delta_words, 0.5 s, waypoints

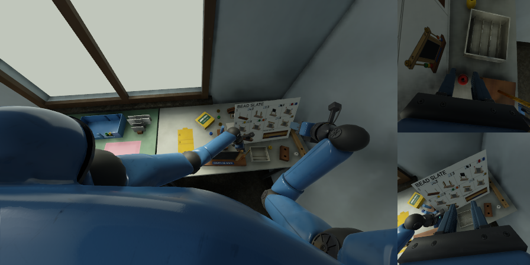R 436 489 317, 12 74 66, 99 -1 -17, 34. L 302 842 367, 48 88 -1, -1 0 -100, 37. Base. Camera 868, 0 87 50, 100 0 0

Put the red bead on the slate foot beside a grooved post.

R right 0 L left 1 down 9 tipaway 0 close 16 B500500500
